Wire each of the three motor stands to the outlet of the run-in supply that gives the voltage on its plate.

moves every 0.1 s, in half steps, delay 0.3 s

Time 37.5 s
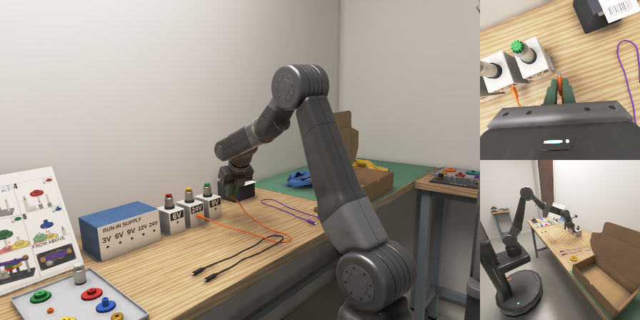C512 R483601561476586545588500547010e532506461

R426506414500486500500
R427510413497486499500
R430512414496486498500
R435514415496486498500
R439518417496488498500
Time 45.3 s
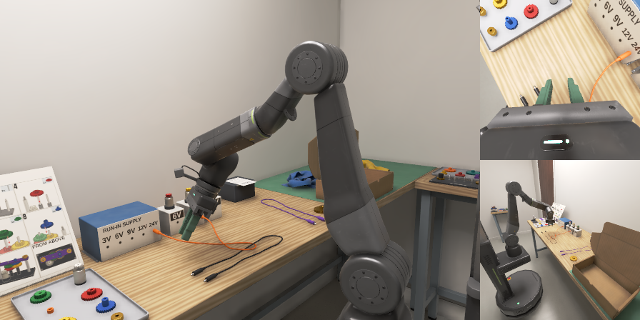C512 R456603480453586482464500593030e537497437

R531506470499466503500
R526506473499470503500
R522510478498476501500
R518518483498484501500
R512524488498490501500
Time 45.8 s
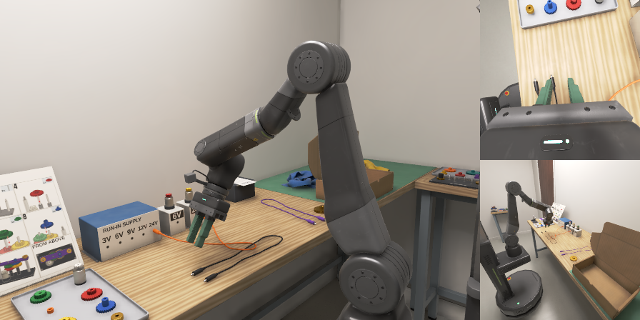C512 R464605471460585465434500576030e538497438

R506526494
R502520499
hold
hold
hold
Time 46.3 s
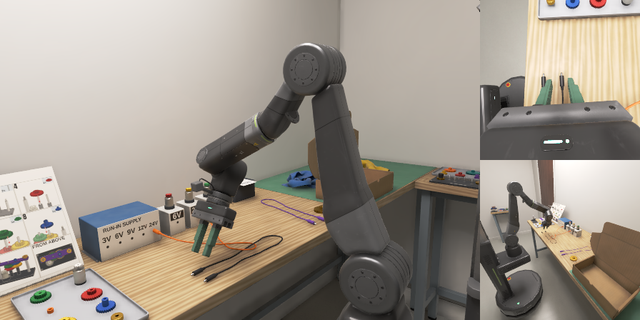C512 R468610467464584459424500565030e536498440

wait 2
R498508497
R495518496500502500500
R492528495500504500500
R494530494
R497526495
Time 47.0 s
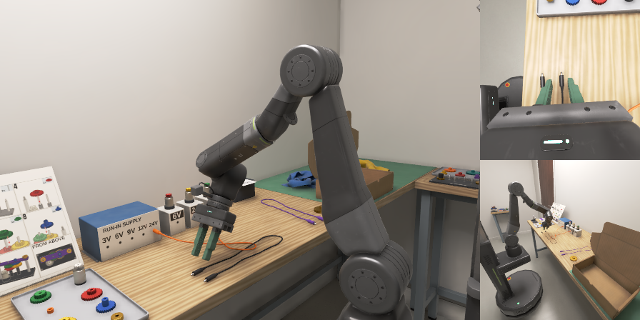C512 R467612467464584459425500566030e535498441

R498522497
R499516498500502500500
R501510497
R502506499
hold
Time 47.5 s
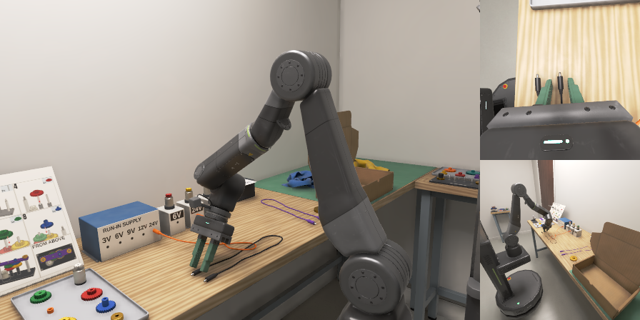C512 R466620466464584459426500567030e530500444

hold
hold
hold
R502498499500500500470
hold
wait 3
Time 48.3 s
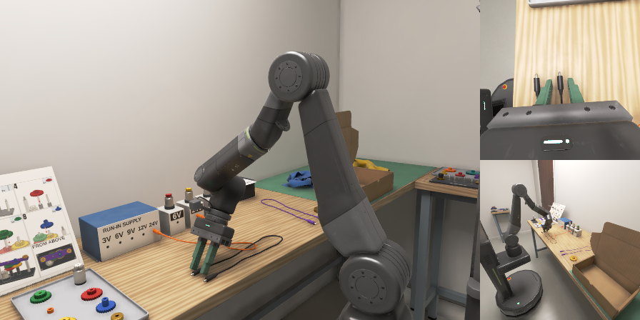C512 R466621466464584460426500568030e529501444

hold
R500492500
R500480500
R498470504500504500500
R494466513502514499500
R487468522502522499500
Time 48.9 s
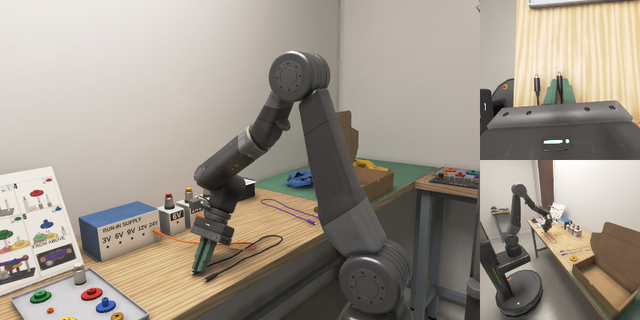C512 R466620466464584460426501568010e529501444

R484472528502528499500
R483478534502532499500
R484480535501536497500
R483482538501538497500
R484482540502536499500
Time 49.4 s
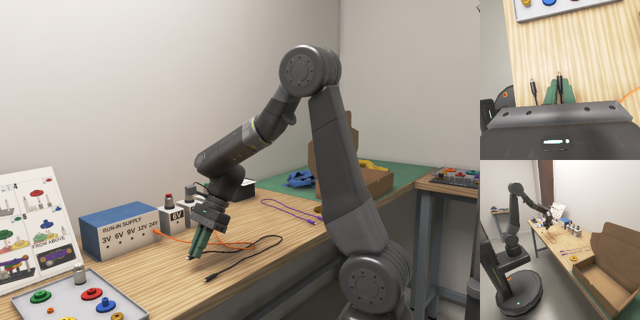C512 R463612472458585468440500580010e534498441

R484484540502536499500
R487486540502538499500
R487490540503538501500
R490490541503536501500
R491492543500536500500
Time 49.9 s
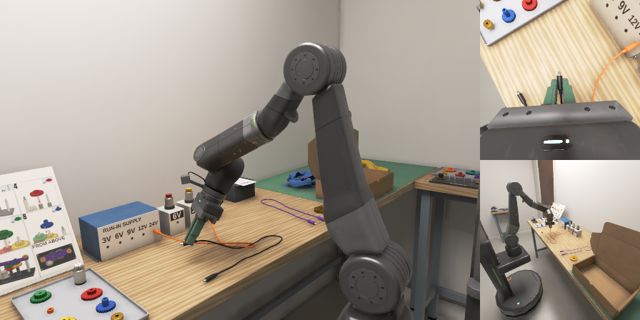C512 R458607483451586484471501596010e536498439

R491494543500536500500
R492496545501536502500
R493494544501538502500
R496496544501538502500
R497498546503536501500
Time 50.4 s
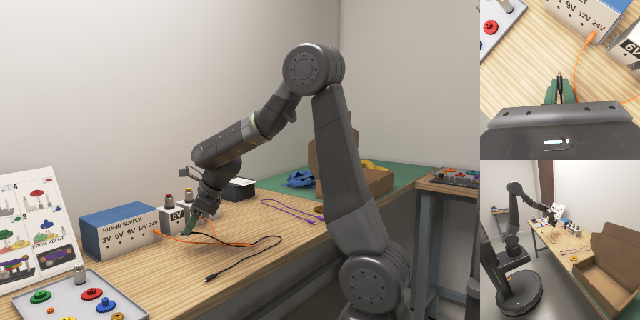C512 R455605495449586503506500600010e536498439

R498502548501536502500
R498504548501538502500
R499504545501536502500
R500506542501534502500
R500510539499532503500
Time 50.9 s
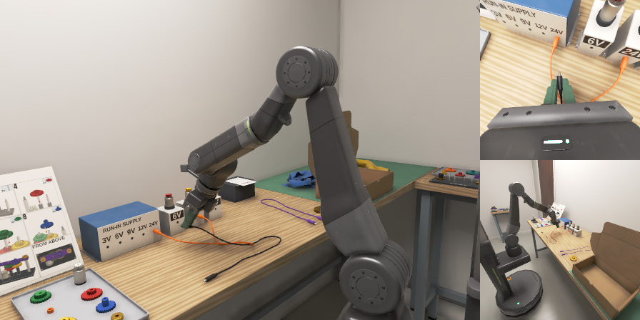C512 R453605508452585521540500592010e533499441

R502512534501528502500
R500516531503522501500
R493518527503518501500
R489518525501512502500
R490516518501506502500
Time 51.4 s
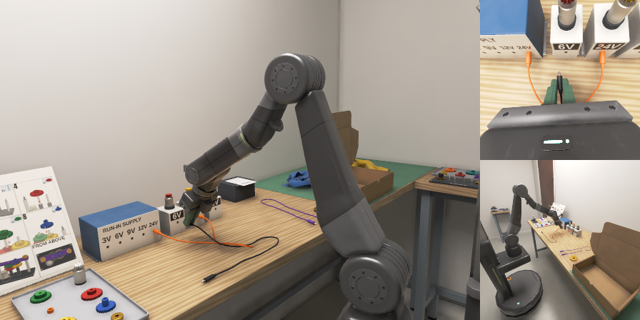C512 R453608519459584534565501576010e527502444

R493510509
hold
R502498499
hold
hold
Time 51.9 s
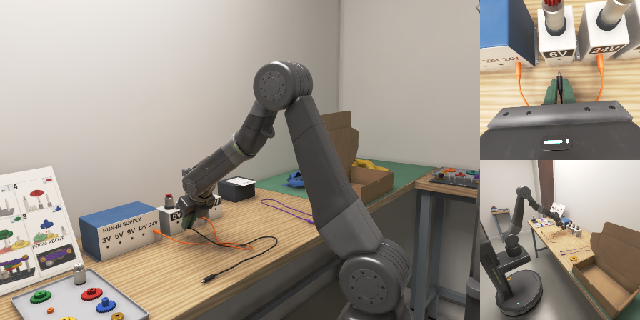C512 R450613524461584538571500571010e521505449

hold
R498498504
R494498510
R492498514
R489498513
R488496512502500499500
R490496511
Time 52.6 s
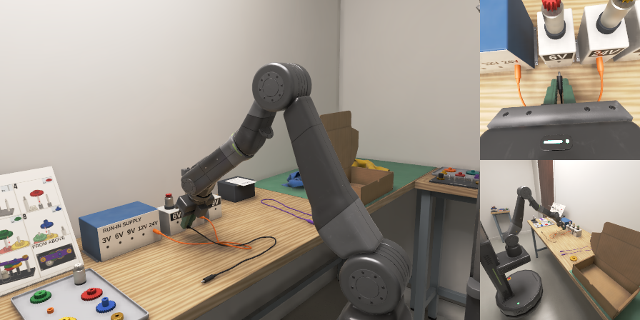C512 R449613525461584538571500571010e521506449

R492498510500500500500
R492500510
R491500508
R492498510
R490498511
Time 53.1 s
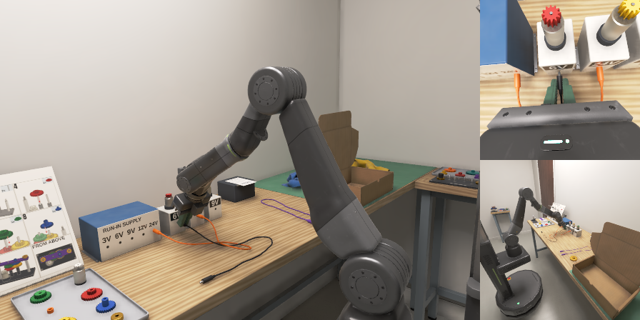C512 R446612529462584539571500571010e518507451

R488498512
R487498513
R487498513
R487498513
hold
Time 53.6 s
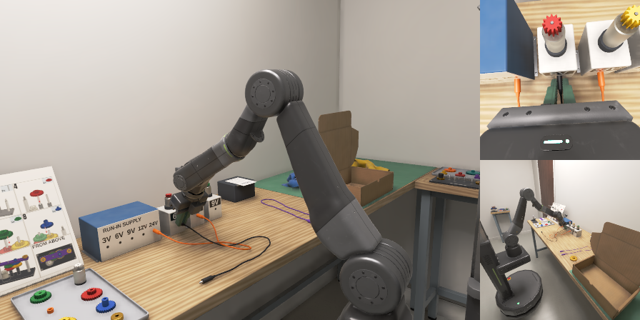C512 R444612530462585538571500571010e517509453

R492498510
R496498505
R498498504
hold
hold
R500498500
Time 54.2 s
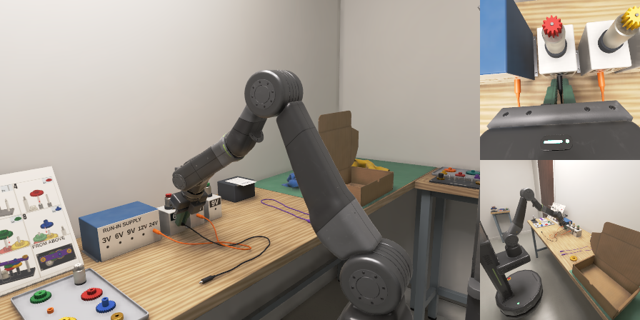C512 R444612530463585538571500571010e516509453

R503498498
R505498497
hold
hold
R505498497499500498520
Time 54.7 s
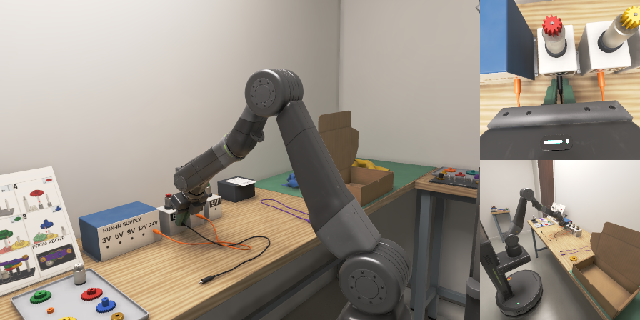C512 R444612530461584538571500571010e517509453

hold
hold
hold
hold
hold
R504492495
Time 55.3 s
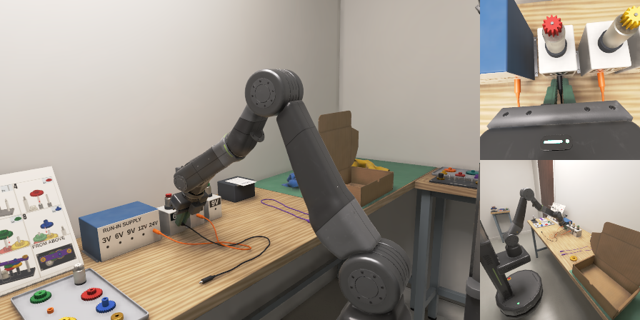C512 R445612530462584538570500571016e517508453

R508480490
R516468479501498502500
R524460467500492500500
R528462453498484501500
R526474442498472501500
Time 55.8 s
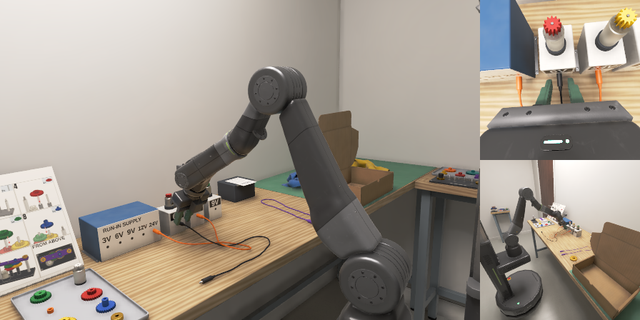C512 R446609529462584538570500571030e519507451

R523484437499466498500
R522492436499464498500
R522496436499462498500
R522496436500462500500
R522498436500462500500
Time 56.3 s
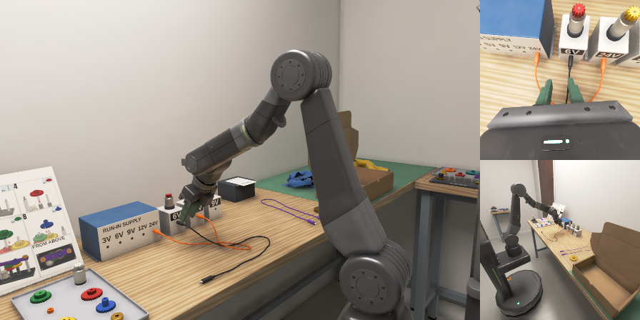C512 R453602515454584528553500585030e530500443

R522500436500460500500
R523500437499460498500
R523500437501462497500
R523502437500462500500
R521502438500462500500
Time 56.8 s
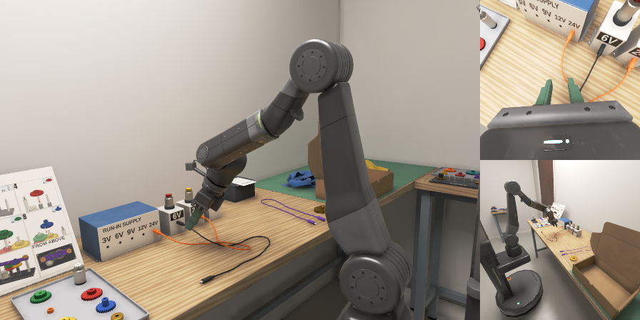C512 R458602497447584510519500598030e539496437

R522504440499462498500
R522504440499462498500
R524504442498462501500
R525504443498462501500
R526506445500462500500
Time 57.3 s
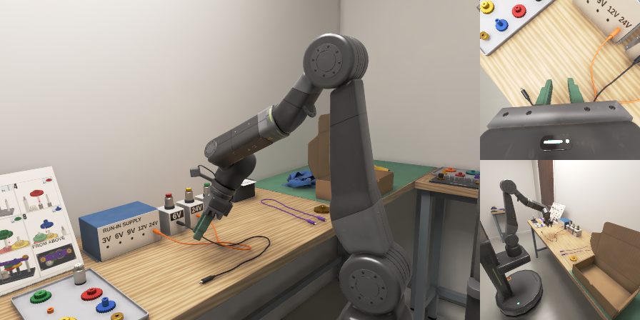C512 R464603480448585491483499598030e545495433

R526506445500464500500
R523506449498468501500
R522508454498472501500
R520512463498476501500
R516516472498482501500
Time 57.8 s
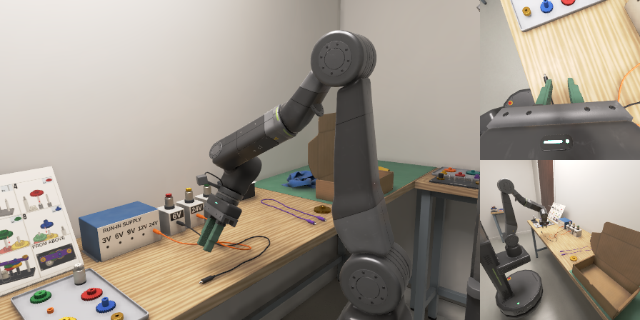C512 R471605465454585474450499586030e548494430

R510522482499490498500
R505524492500496500500
R499518498
R500508500
hold
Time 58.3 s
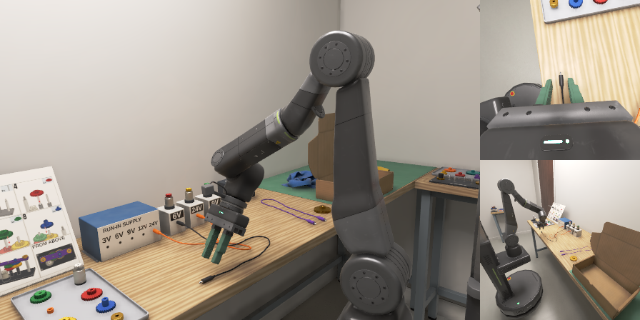C512 R475609457459584465436500577030e547494430

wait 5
R500500500
hold
hold
R500500500
hold
R499500498
R496508498
R495518496
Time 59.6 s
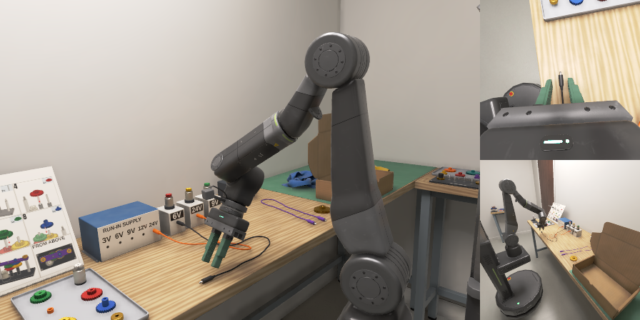C512 R475611457458584465436500577030e545494431

R494526494
R494528494
R496526498
R499524498
R499516498
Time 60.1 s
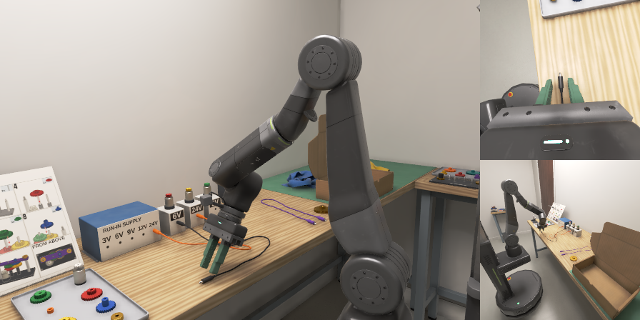C512 R473616456458584465436500577030e542495433

R501510497
R502506499
hold
hold
R500498500
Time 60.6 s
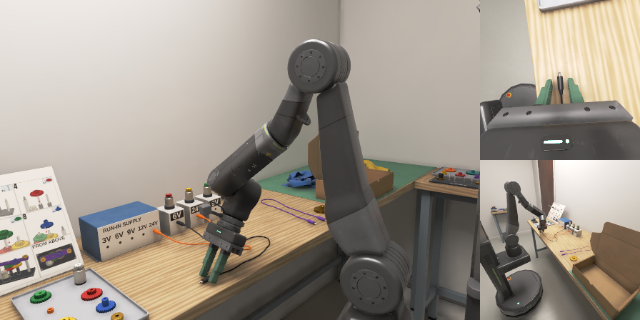C512 R473621455458584465436500577030e538497436

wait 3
R502500499499500498470
hold
R500498500500500500500
R500498500
hold
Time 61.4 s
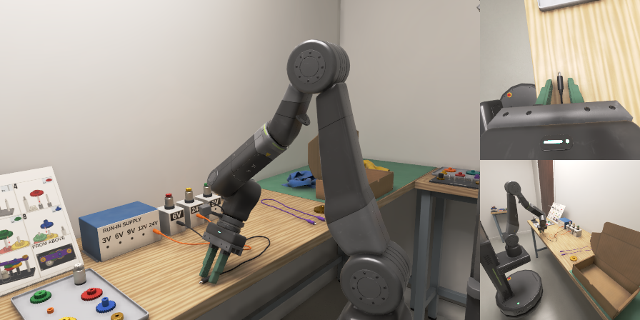C512 R473621456459584465436501577030e537497436

hold
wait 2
R500494500
R500480500
R492468502502506499500
R478462506501514497500
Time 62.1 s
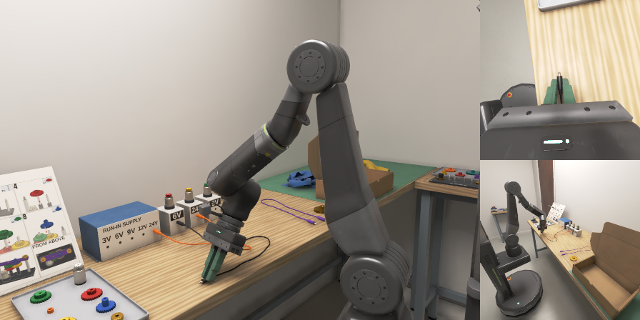C512 R473621456459584465436501577010e537497436

R463462513501522497500
R455468518501528497500
R450472521502532499500
R446474523502536499500
R445478526502536499500
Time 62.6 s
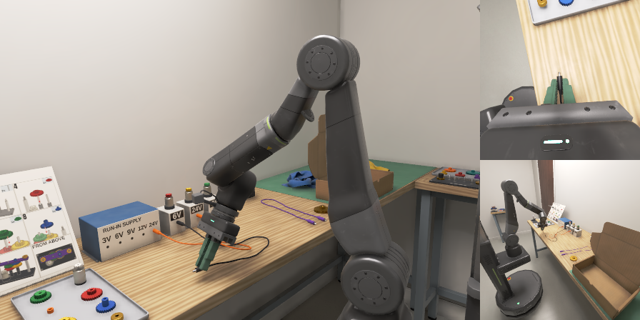C512 R468613458457585470444501583010e542495432

R446480527502536499500
R448482526502538499500
R450486525500538500500
R448490526501538502500
R449492528501538502500
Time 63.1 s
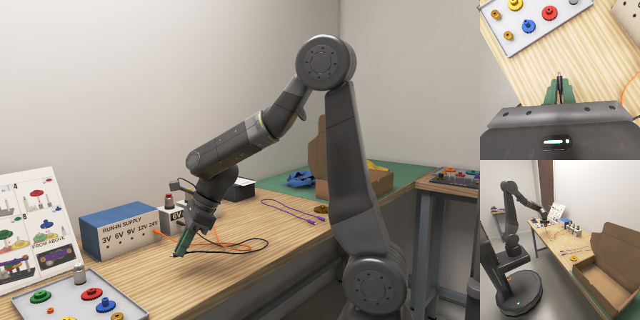C512 R453606464451586486474501596010e540495430

R451494527500538500500
R454496528500538500500
R455498527501536502500
R458502527499536503500
R457504526499538503500
